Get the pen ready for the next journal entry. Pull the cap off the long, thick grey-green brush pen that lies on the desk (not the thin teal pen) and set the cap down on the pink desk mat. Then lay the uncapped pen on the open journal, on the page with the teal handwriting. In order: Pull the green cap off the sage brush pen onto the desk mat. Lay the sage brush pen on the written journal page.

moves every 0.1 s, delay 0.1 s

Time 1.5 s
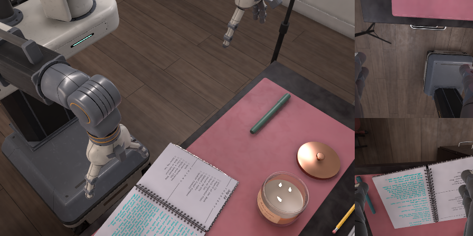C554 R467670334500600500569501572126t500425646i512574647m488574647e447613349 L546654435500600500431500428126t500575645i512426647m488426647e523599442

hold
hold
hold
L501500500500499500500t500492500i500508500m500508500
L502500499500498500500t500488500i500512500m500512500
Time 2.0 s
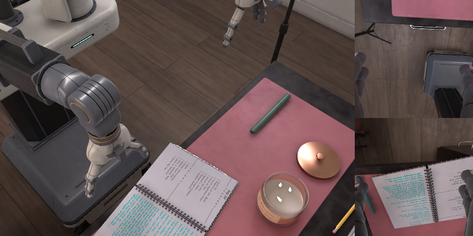C554 R467670334500600500569501572126t500425646i512574647m488574647e447613349 L546654435500600500431500428126t500575646i512426647m488426647e523599442

L504499497500497500500t500489500i500511500m500511500
L505499495500495500500t500491500i500511500m500511500
L507500494500493500500t500493500i500511500m500511500
L509500493499492499500t500494500i500511500m500511500
L511501491499491499500t500494500i500511500m500511500
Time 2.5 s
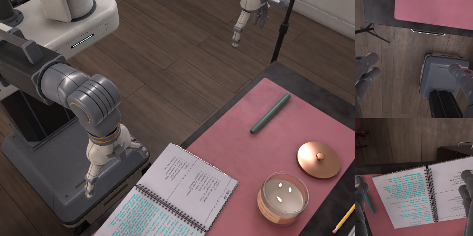C554 R467670334500600500569501572126t500425646i512574647m488574647e447613349 L550654433500600500438500422096t500558646i512445647m488445647e526599440

L512501490500490500500t500494500i500511500m500511500
L513502490500489500500t500493500i500511500m500511500
L514502490499487500500t500492500i500511500m500511500
L514503489499486500500t500491500i500512500m500512500
L515504488499486500500t500491500i500512500m500512500
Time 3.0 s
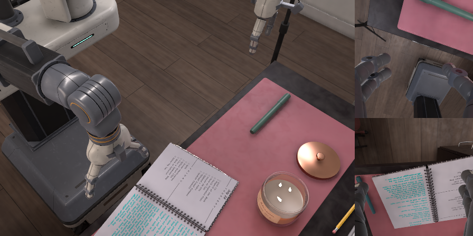C554 R467670334500600500569501572126t500425646i512574647m488574647e447613349 L557656427500600499456499410070t500548646i512462647m488462647e533600436

L515504488500485499500t500491500i500505500m500505500
L515505489500484499500t500491500i500506500m500506500
R499499500 L514506489499484500500t500489500
L514507489499483500500t500497499i500504499m500504499
L513507489499483499500t500487497i500512497m500512497
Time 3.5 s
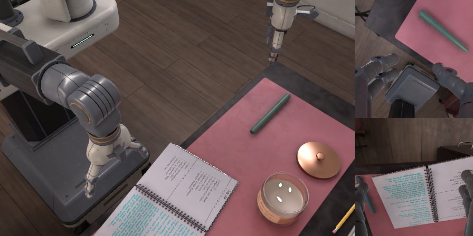C554 R467670334500600500569501572126t500425646i512574647m488574647e447613349 L566660421500600499484499401045t500534646i512472647m488472647e542603430

L512508490499483499500t500497500i500501500m500501500
L512509491499483500500t500493499i500503500m500503500
L511510491500483500500t500500501i500495501m500495501
L510510491500483499500
L509511492499483499500
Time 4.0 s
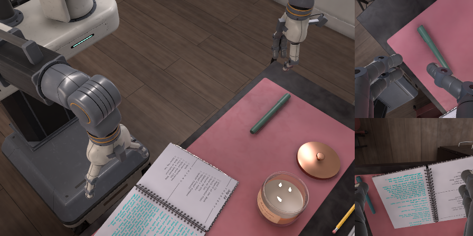C554 R467670334500600500569501572126t500425646i512574647m488574647e447613349 L573665415501600498516498401035t500527645i512476646m488476646e549607426

L508511494499483500500
L507511495499484500500
L506511496499485500500
L505512496500486500500
L504511496500486499500
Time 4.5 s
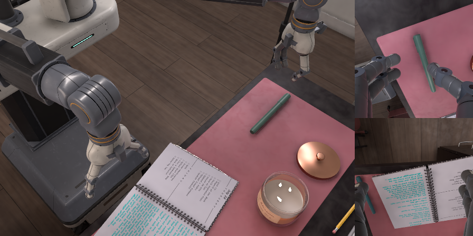C554 R467670334500600500569501572126t500425646i512574647m488574647e447613349 L578673412501600497547497412037t500528646i512473646m488473646e553614423

L504510497499487499500
L503510498499488500500
L503510498500489500500
L501508498500490500500
L500506499500491500500t500499500
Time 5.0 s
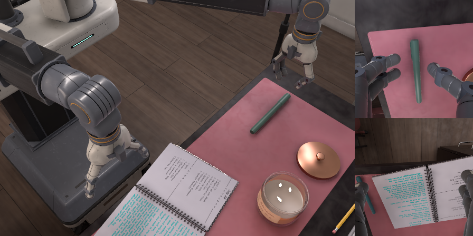C554 R467670334500600500569501572126t500425646i512574647m488574647e447613349 L580679410502600497564496423037t500528646i512473646m488473646e555618421

L500505500500493500500i500501500m500501500
L500505500500495499500
L500503500499496499500
L499501500
L499500500500499500500
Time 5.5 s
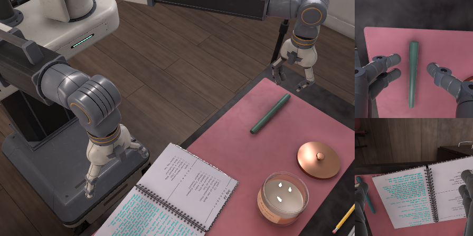C554 R467670334500600500569501572126t500425646i512574647m488574647e447613349 L580682410503600497572496431036t500527645i512474646m488474646e555621421

hold
hold
L499498501
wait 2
L499497501
hold
L499497501
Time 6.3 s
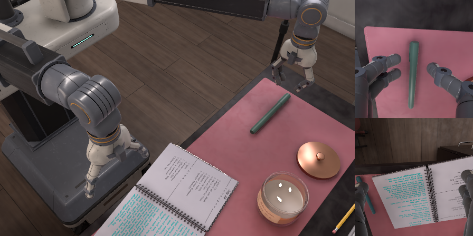C554 R467670334500600500569501572126t500425646i512574647m488574647e447613349 L580682410503600497572496431036t500527645i512474646m488474646e555622421

hold
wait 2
L499500500t500498500i500501500m500501500
L499501500t500493498i500505499m500505499
L499504500t500497499i500502500m500502500
L499506499t500493498i500506499m500506499
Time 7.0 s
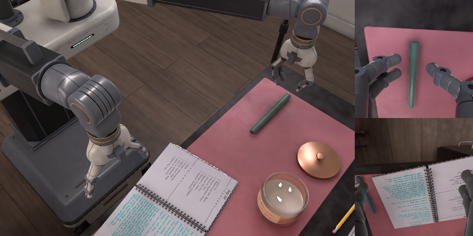C554 R467670334500600500569501572126t500425646i512574647m488574647e447613349 L580682410503600497572496431032t500525645i512475646m488475646e555622421

L499508499t500503501i500499501m500499501
L499509499
L499510499500500500500
L499511499
L499511500
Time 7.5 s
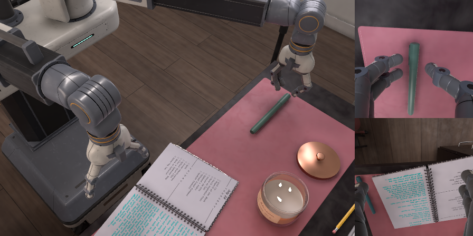C554 R467670334500600500569501572126t500425646i512574647m488574647e447613349 L580687410503600497572496431031t500525645i512477647m488477647e555626421

L500510500
L500509500500500500500
L499509500
L499508500
L499506500501501500500
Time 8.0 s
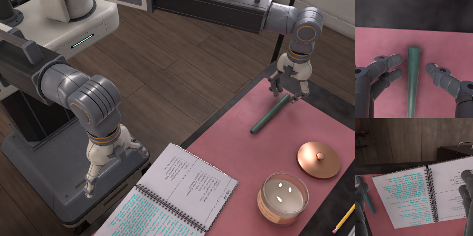C554 R467670334500600500569501572126t500425646i512574647m488574647e447613349 L580694409503600497572496431032t500525645i512476647m488476647e555632420

L499504500
L499502500500500500500
hold
hold
hold
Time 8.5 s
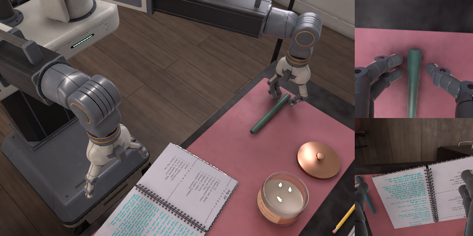C554 R467670334500600500569501572126t500425646i512574647m488574647e447613349 L580696409502600498572497431032t500525645i512476647m488476647e555634420

L500500501
L500501501
L500501501
L500501501
Lt500496500i500505500m500505500
hold
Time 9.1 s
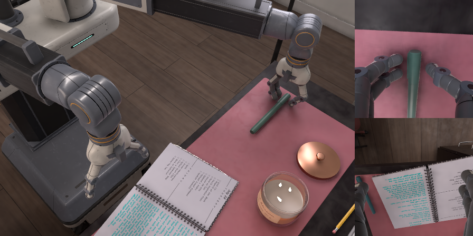C554 R467670334500600500569501572126t500425646i512574647m488574647e447613349 L580697409502600498572497431032t500525645i512476647m488476647e555635420

Lt500495500i500506500m500506500
Lt500496500i500506500m500506500
Lt500496500i500506500m500506500
Lt500496501i500506500m500506500
Lt500498500i500506499m500506499
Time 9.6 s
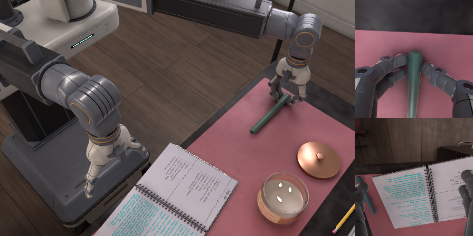C554 R467670334500600500569501572126t500425646i512574647m488574647e447613349 L580697410502600498572497431019t500519645i512484647m488482647e556635420

Lt500501500i500501500m500506500
Lt500493497i500505498m500505498
Lt500486494i500509496m500508496
Lt500481492i500513494m500511494
L499499500t500483493i500513495m500512495
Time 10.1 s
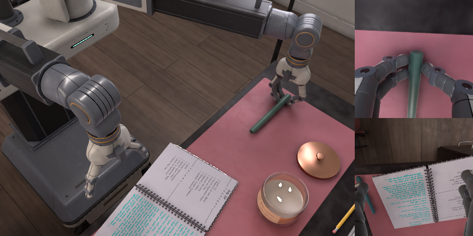C554 R467670334500600500569501572126t500425646i512574647m488574647e447613349 L580698410502600498572497431015t500518645i512486647m488486647e556635420

hold
hold
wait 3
R500499501500499500500t500504500i500496500m500496500 L499498500
R501499502500498500500t500512500i500488500m500488500
R503499502500497500500 L499496500
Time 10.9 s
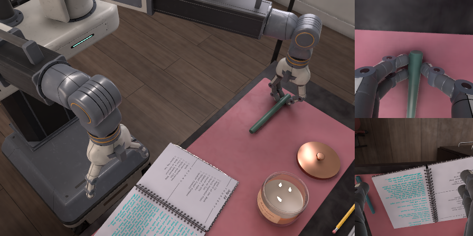C554 R467670334500600500569501573126t500428646i512571647m488571647e447613349 L580698409502600498572497431014t500517645i512486647m488486646e555635420

R504499503500495500500t500510499i500490499m500490499 L499495501
R505499505500494500500t500507499i500490499m500490499 L499494501
R507499506500492500500t500506500i500489500m500489500 L499494500
R509500507500491499500t500506500i500488500m500488500 L499493500
R509500507500490499500t500506500i500487500m500487500 L499493500
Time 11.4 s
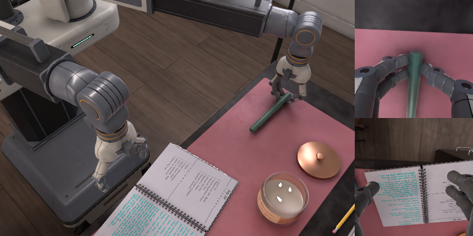C554 R471670336499600500560501580093t500442645i512553647m488553647e449613351 L580696409502600498572497431014t500517645i512486647m488486646e555634420

R510500508500489500500t500508500i500488500m500488500 L498492500
R511500508500487500500t500508500i500488500m500488500 L498492500
R513500509500486500500t500509500i500488500m500488500 L498492500
R514500510500486500500t500509500i500488500m500488500 L498492499
R515500511500486500500t500509500i500495500m500495500 L497492499
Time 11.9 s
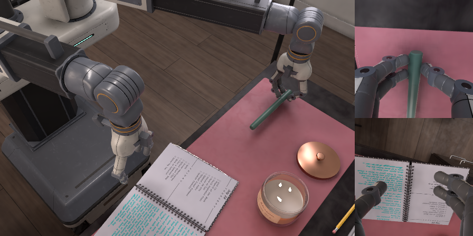C554 R478671341500600500540501592063t500454645i512534647m488534647e455614354 L580692409502600498572497431014t500517645i512486647m488486646e555631420

R515500511500485499500t500510500i500495500m500495500 L496492499500501501500
R515500511500484499500t500512500 L495492498
R516500512500484500500t500501500i500499500m500499500 L494492497500501500500
R517500512500484500500t500508498i500492498m500492498 L493493498
R518500512500484500500t500504500i500499500m500499500 L493493498500501500500
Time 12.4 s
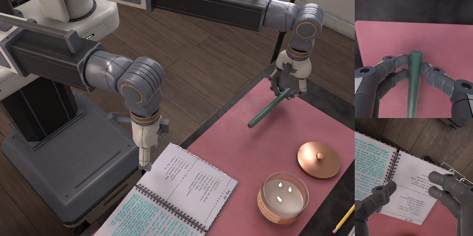C554 R487672347500600499512501599045t500466646i512528647m488528647e463614359 L578689408502600498571497430014t500517645i512486647m488486646e554628419

R517500512500484499500 L492494496500502500500
R518500512500484499500t500503500i500498500m500498500 L491494495
R517500512500484500500t500512497i500491498m500491498 L490495495501501501500
R518501512500485500500t500501500i500501500m500501500 L489495495501502501500
R518501512500485499500 L488496494
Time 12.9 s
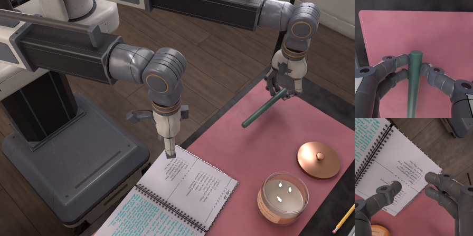C554 R497673354500600499482501598028t500476644i512521645m488521645e472615364 L573687405501600499569499428014t500517645i512486647m488486646e550626417

R517500512500486499500 L487496494500502500500
R516500513500486500500 L486497493500502500500
R516500512500487500500 L485497493500502500500
R516500511500488500500 L483497492500502501500
R515500511500490500500 L482497492
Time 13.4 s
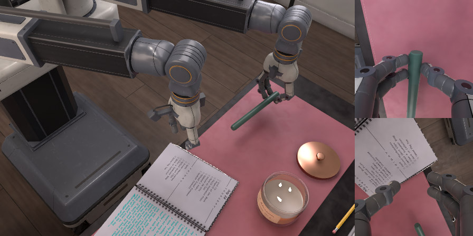C554 R507674362500600499455501590037t500472645i512527646m488527646e483616370 L565686401500600499566499425014t500517645i512486647m488486646e543625413

R514500511500491499500 L483498492500501500500
R514500510500491499500 L483498492500502500500
R513500509500493500500 L482498491
R513499509500495500500 L483498491500502501500
R511499508500496500500 L484498492
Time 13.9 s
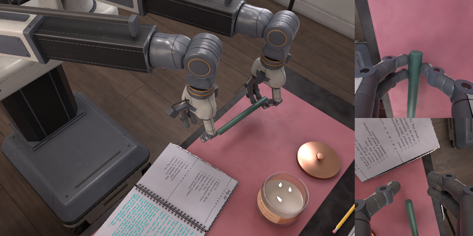C554 R514675366500600499444500583037t500472645i512527646m488527646e489616373 L557686397500600499565500424014t500517645i512486647m488486646e536625410

R510499507 L484498493501501500500
R508500507500499499500 L485498494501501500500
R507499506 L487499494500501500500
R506499505 L489499494500501500500
R505499504 L491498495
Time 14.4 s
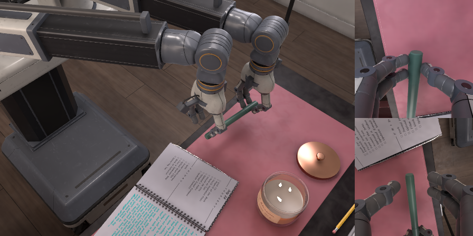C554 R520675370501600499441501581037t500472645i512527646m488527646e494616376 L550686393500600500563500422014t500517645i512486647m488486646e529625406

R503499503 L494498497
L496498499
hold
L498499500i500514494
hold
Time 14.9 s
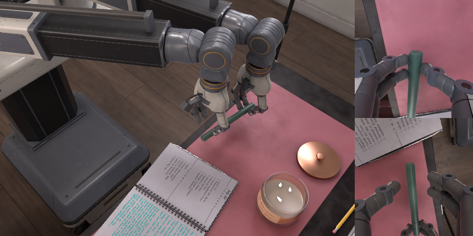C554 R521675371501600499441501581037t500472645i512527646m488527646e495616377 L548686391500600500562501422014t500517645i512486647m488486646e527625405

L499498500500501500500
hold
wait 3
R499498501
R499497501
hold
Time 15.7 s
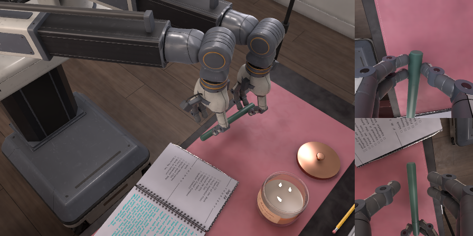C554 R521675371501600499441501581037t500472645i512527646m488527646e495616377 L548686391499600500562501421014t500517645i512486646m488486646e527625405

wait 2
R499500501t500502500i500499500m500499500
R501502501t500510498i500493499m500493499
R503504502t500503500i500498500m500498500
R503506503t500511497i500491498m500491498
R503508503t500497501i500501501m500501501
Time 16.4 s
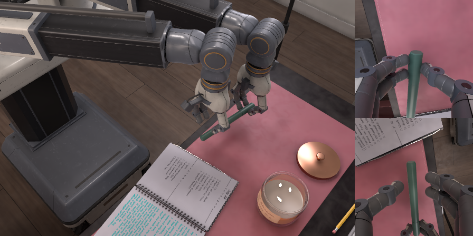C554 R522676372501600499441501581028t500478644i512523646m488523646e496617378 L548686391499600500562501421014t500517645i512486646m488486646e527625405

R503510502
R503510502500499500500
R503509502
R502508501
R500507501
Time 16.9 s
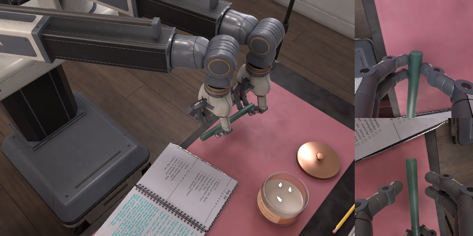C554 R524682373501600500441501580031t500475645i512524647m488524647e498622379 L548686391499600500562501421014t500517645i512486646m488486646e527625405

R499505501
R499503500
R499500500500500500500
R499499500
hold
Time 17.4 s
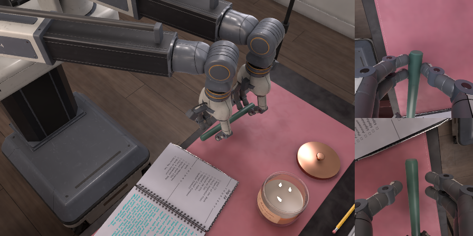C554 R524685373500600500441501580031t500475645i512524647m488524647e499625379 L548686391499600500562501421014t500517645i512486646m488486646e527625405

hold
Rt500505500i500495500m500495500 Lt500478490i500519492m500517494
Lt500476489i500520491m500518493
Ri500495500m500495500 Lt500476488i500521490m500518492
Rt500505500i500494500m500494500
Ri500495500m500495500 Lm500519492
Rt500504500i500494500m500494500
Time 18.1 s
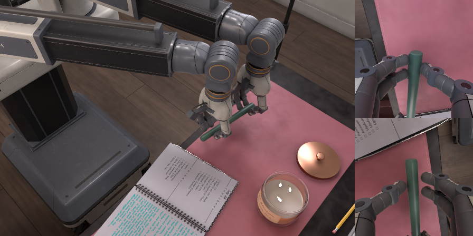C554 R524685373500600500441501580018t500482645i512517647m488517647e499625379 L548686391499600500562501421013t500516645i512486646m488486647e527625405

Rt500505500i500494500m500494500
Ri500494500m500494500
Rt500501499i500498499m500498499
Rt500510495i500492496m500492496
Rt500520490i500486493m500485493
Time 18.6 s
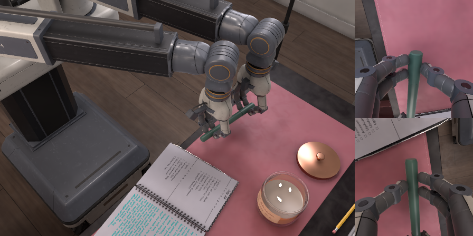C554 R524685373500600500441501580012t500483646i512512647m488513647e499625379 L548686391499600500562501421013t500516645i512486646m488486647e527625405

Rt500525487i500481491m500481491
hold
Rm500481491
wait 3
L500499501
hold
L501498502
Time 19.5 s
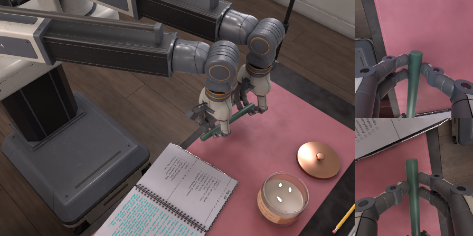C554 R524685373500600500441501580008t500486644i512511646m488512646e499625378 L548686391499600500562501421013t500516645i512486646m488486647e527625405

L502498502
L503498503
L503498503
L503498503
L502499503
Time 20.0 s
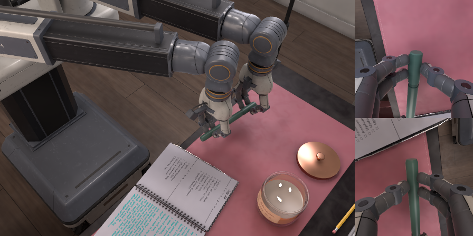C554 R524685373500600500441501580008t500486644i512511646m488512646e499625379 L550686392499600500562501421013t500516645i512486646m488486647e528625405

L502499503
L502498502
L501498502
L500498501
hold
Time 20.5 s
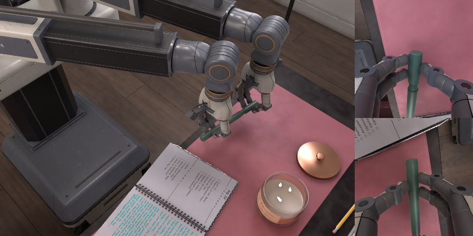C554 R524685373500600500441501580008t500486644i512511646m488512646e499625378 L551686394499600500562501421013t500516645i512486646m488486647e530625406

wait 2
L502499502
L504499504
L507498506
L508498507
L509498508
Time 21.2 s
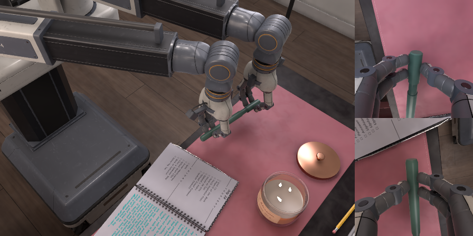C554 R524685373500600500441501580008t500486644i512511646m488512646e499625379 L553686395499600500562501421013t500516645i512486646m488486647e532625407

L510498508
L510498508
L508499507
L507499506
L506498505
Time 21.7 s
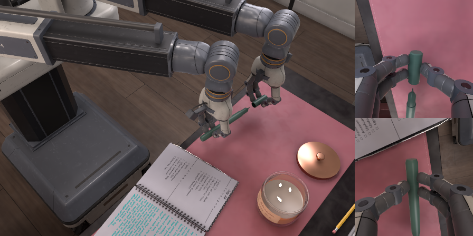C554 R524685373500600500441501580008t500486644i512511646m488512646e499625379 L558686399499600500562501421013t500516645i512486646m488486647e537625411

L503498503
hold
hold
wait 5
L500499500
L501499500
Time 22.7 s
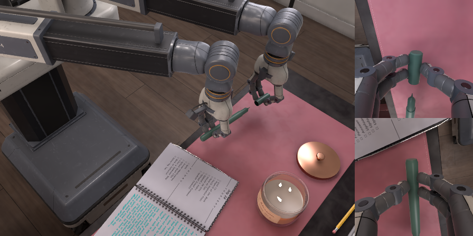C554 R524685373500600500441501580008t500486644i512511646m488512646e499625379 L560686400499600500562501421013t500516645i512486646m488486647e538625412

L503500501
L505502501t500477489m500520491
L507503501
L507504502
L507505502
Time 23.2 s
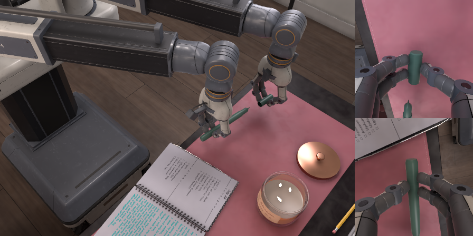C554 R524685373500600500441501580008t500486644i512511646m488512646e499625379 L563687401499600501562501421013t500516645i512486646m488486647e541626412

L506506502
L505506501
L504506501
L504506501
L503507501
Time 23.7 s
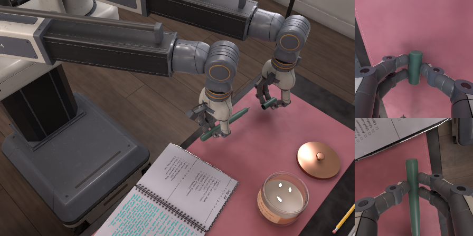C554 R524685373500600500441501580008t500486644i512511646m488512646e499625379 L567692401499600500562501421013t500516645i512486646m488486647e544630412

L501507501
L500506500
L499504500500500499500
L499504500
L499503500
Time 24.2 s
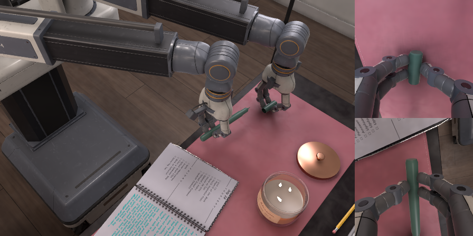C554 R524685373500600500441501580008t500486644i512511646m488512646e499625379 L568696401500600501562500421013t500516645i512486646m488486647e545633412

L499502500
Rt500522489i500481491
L499500501
hold
hold
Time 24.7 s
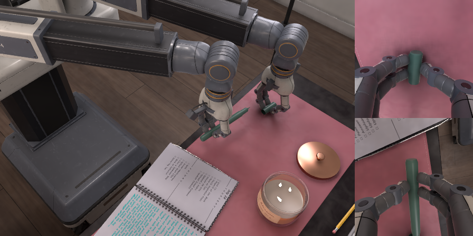C554 R524685373500600500441501580008t500486644i512511646m488511646e499625379 L568697401500600501562500421013t500516645i512486646m488486647e545635412

L499498500
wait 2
L499499500
Lt500482492i500516493m500515493
Lt500494498i500506498m500505498
Lt500501500i500499500m500499500
Lt500502500i500498500m500498500
hold
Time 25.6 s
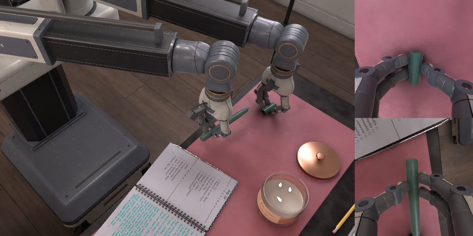C554 R524685373500600500441501580008t500486644i512511646m488511646e499625379 L568697401500600501562500421016t500518645i512485647m488485647e545635412

hold
Lt500502500i500498500m500498500
hold
Li500497500m500497500
Lt500499500i500497500
Lt500502500i500496500m500496500
hold
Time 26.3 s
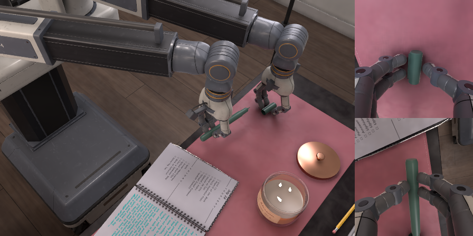C554 R524685373500600500441501580008t500486644i512511646m488511646e499625379 L568697401500600501562500421023t500521645i512481647m488481647e545635412

hold
hold
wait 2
L499496500t500503500i500497500m500497500
L499494500t500504500i500496500m500496500
L499490500t500505500i500495500m500496500
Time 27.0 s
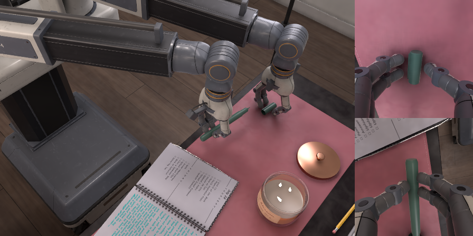C554 R524685373500600500441501580008t500486644i512511646m488511646e499625379 L568697401500600501562500421029t500523645i512478647m488477647e545635412

L499486501i500496500m500497500
L499482501t500504500i500496500m500496500
L498479501t500504500i500496500m500496500
L498477502i500496500m500496500
L498475504t500503500i500496500m500496500
